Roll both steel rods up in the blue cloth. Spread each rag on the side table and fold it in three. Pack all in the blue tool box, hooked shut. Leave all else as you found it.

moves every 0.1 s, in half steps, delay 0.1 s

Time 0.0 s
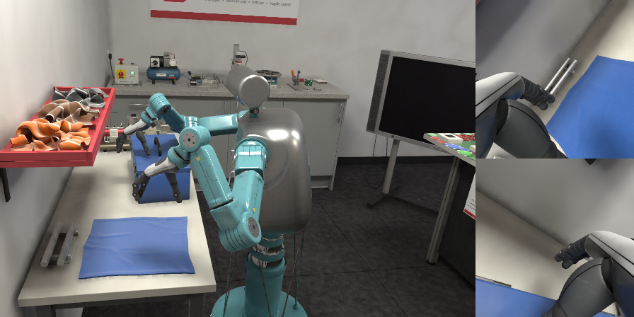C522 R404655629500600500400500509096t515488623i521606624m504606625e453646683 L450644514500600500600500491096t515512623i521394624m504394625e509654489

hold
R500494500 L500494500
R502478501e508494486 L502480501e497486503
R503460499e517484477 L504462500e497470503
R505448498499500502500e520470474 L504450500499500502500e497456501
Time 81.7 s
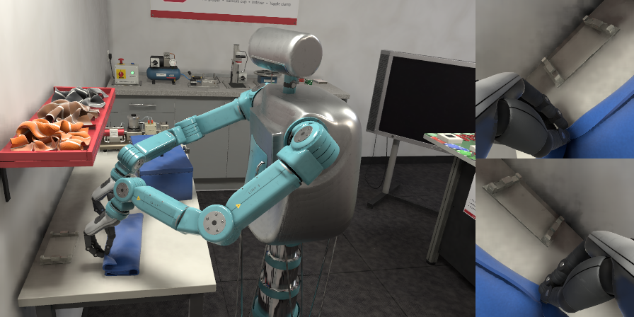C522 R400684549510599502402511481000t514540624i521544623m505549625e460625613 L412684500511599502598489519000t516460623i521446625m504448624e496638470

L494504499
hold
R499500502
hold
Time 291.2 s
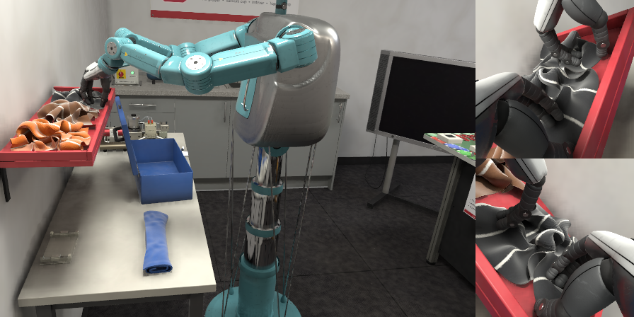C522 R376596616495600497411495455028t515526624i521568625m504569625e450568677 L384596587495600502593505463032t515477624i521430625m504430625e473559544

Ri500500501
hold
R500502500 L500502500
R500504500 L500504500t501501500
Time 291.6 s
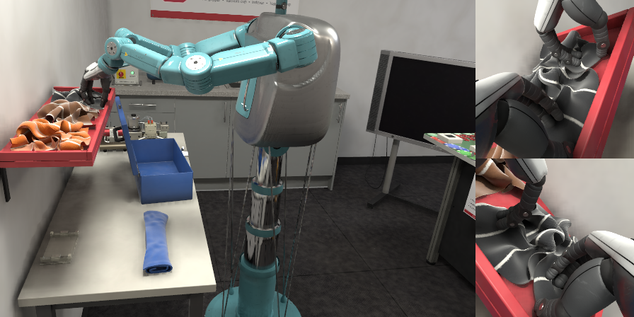C522 R376596616495600498411495455028t515526624i521568626m504569625e450568677 L385596587495600502593505463031t515476625i521430625m504430625e473559544

R500506500 L500506500
R500506500 L500508500
R500506500 L500510500
R500508500 Lt501502500
hold
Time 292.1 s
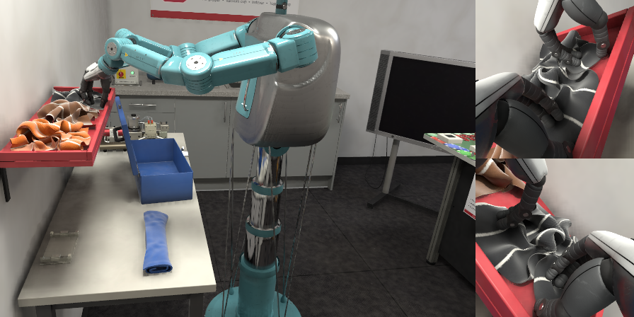C522 R376597616495600497411494455028t515526624i521568626m504569625e450568677 L385596587495600502593505463031t515476624i521430625m504430625e473559545

R498508499
Ri500500499
Lt501503500
Lt501503501
Ri500501500 Lt501504501
Ri500502501
R500508500t500503500i500500501m500499500 L496510500
Rt500507499i500497500m500498500 L492510499
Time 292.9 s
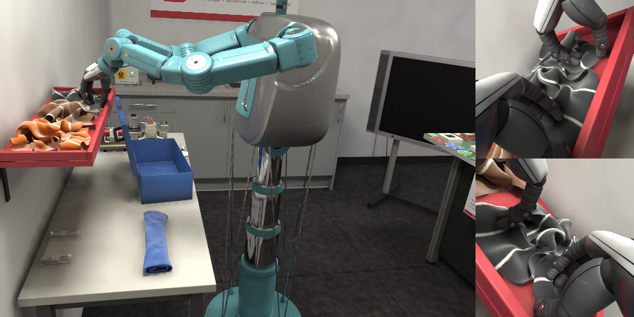C522 R375597616495600497411494455028t515526624i521568625m504568625e450568677 L384596587495600502593505463031t515476624i521430625m504430625e473559545

R500510500i500496499m500497499 L490510498
Ri500497499 L491510496t501503500
Rt500501500m500498500 Lt501501500
Rt500498500i500500501
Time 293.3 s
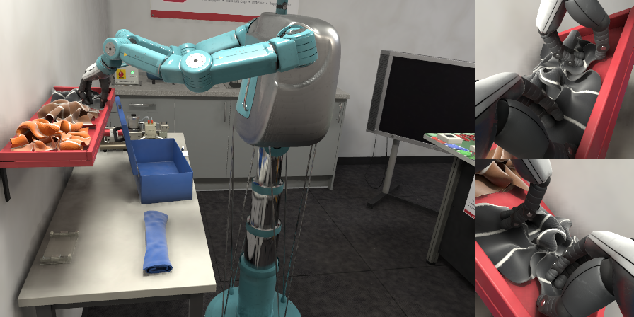C522 R376597616495600497411494455020t515532623i521566624m504566624e450568677 L383596587495600502593505463035t516480625i521430625m504430625e472558546

R499510502i500501501m500500501 Lt499497500
Lt499493499i500503500m500502500
Rt500498501 Lt499489498i500505499m500503499
L496510498
Lt500494499
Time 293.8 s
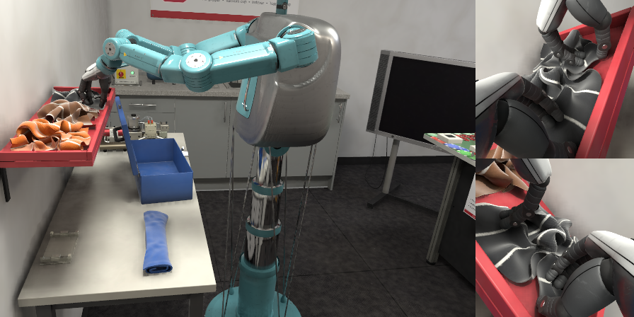C522 R376597616494600497411494455022t515529623i521566625m504566625e450569677 L383597586495600502593505463028t516475624i521432625m504431625e472558547

Lt499500500i500500501m500501500
Rm500499500 Li500499501m500500501
R497512501t500504499i500498499m500498499 Lt500498500i500502500m500502500
Rt500508498i500495499m500497499 L496510498t500496500i500504499m500503500
Rm500497499 Lt500495500
R498510499 Li500503500m500502500
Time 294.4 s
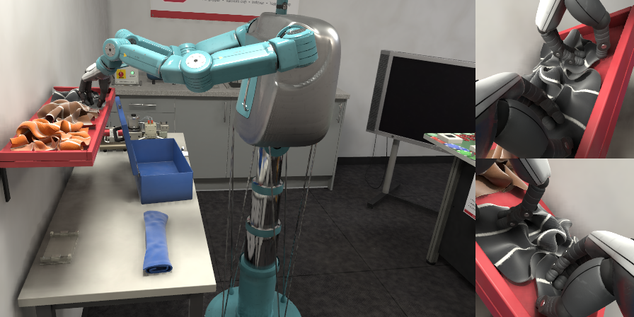C522 R376597616495600497411494455018t515531623i521565624m504565625e450568677 L383597586495600502593506463019t516469623i521436625m504434625e472558547

Ri500497500m500498500 Lt500497500i500503500m500502500
Rt500502500 L498510499t500497500m500502500
R499512502 Li500503500m500503500
Rt500502500i500497500m500498500 Lt501497500
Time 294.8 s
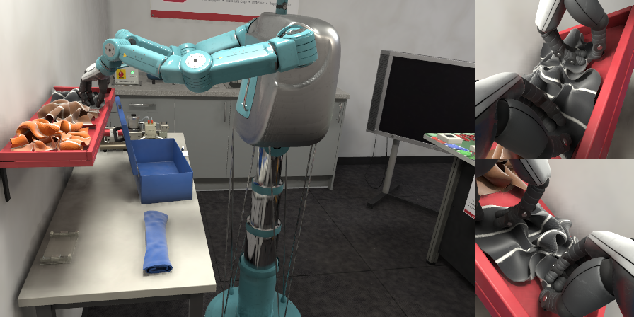C522 R375597616495600497411494455010t516537622i521562624m504562624e450568677 L383597586495600502593506463012t515465623i521440624m504437625e472558547

Rt500502500 L496510500i500502500m500503500
R497510501i500497499m500498500 Lt501497499i500503499
R497512501t500502500i500497499m500498500 Lm500503499
Ri500497499m500498500 Lt500497499
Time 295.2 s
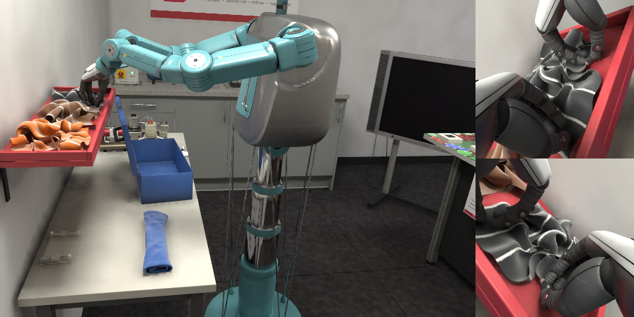C522 R375597616495600497411494455006t516539622i521560624m504561624e450568677 L383597587495600502593506463006t516462622i521442624m504440625e472558547

L498510499t500498500m500502500
R497512501t500502500i500497500m500498500 L497510501
hold
L498512499i500501500
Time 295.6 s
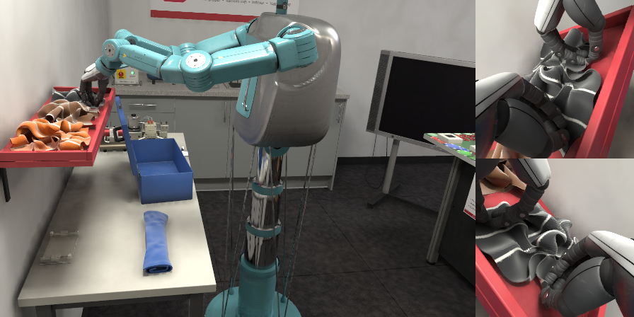C522 R375597616495600497411494455004t516540623i521559624m504559624e450568677 L383597587494600502593506463003t516460622i521444624m504441624e472558547

Rt500503499i500497499m500498500 Lm500501500
R499512502 Lt500498500i500501500
Ri500497499
Li500501500m500502500
hold
Li500501500
Rt500503499i500497499m500498499 L498512499t500498500i500502500m500502500
R499506502t501511496i500492497m500495498 L498506499t501490496i499507497m500505498
R499498502502500496500t502520491i499486495m500492497 L498496499t502481492i499513495m500508497
R497484501t503520491i499486495 L498482499499498497500t502480491i499513494m500508497
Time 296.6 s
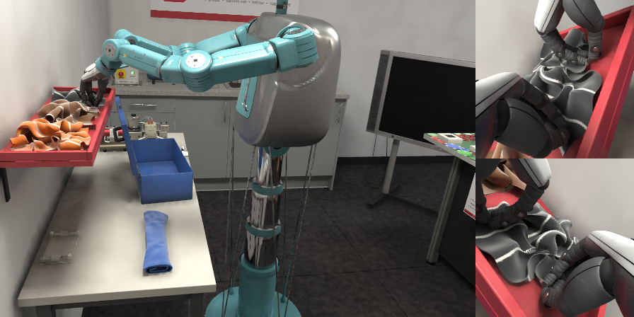C522 R375597616495600497411494455001t515541622i521557624m504558624e450568676 L383597587495600502593506463000t517458622i521447624m504443624e472558547

R500468500t503520490i499485494 L498466499501496498500
R503456503500498500500t503521490m501494497 L503458499501494498500t503483492i499514494m500504499
R500504500500500500500i500485494m501494497 L502504501500500500500t500507504i500498502m500498503
Lt500504504i499500502m500500503
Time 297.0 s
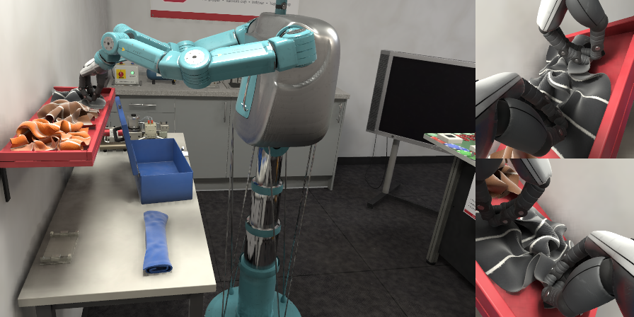C522 R375591616496600498411496455000t515542622i520556624m504555624e449565676 L382591586496600502594504465000t515454621i522447624m504449622e472555547

Rt503522490m500494498 Li499502501m500501502
R498498499t503522490i499485494 Lt500498500i499503499m500501500
Lt502485494i499511495m500505497
Rt503523490m501493497 Lt502479491i499514494m501507497
